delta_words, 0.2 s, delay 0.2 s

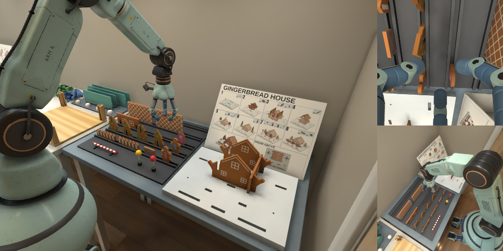R -101 418 831, -2 100 -1, 84 2 54, 43, tips 0 -30 147, 26 15 147, -25 15 147. Base. Camera 573, 0 49 87, 100 -1 0

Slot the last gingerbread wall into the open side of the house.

R left 79 down 21 away 63 tipaway 1 ccw 15 tipright 1 open 1t500500500i500500500m500500500 B500500500
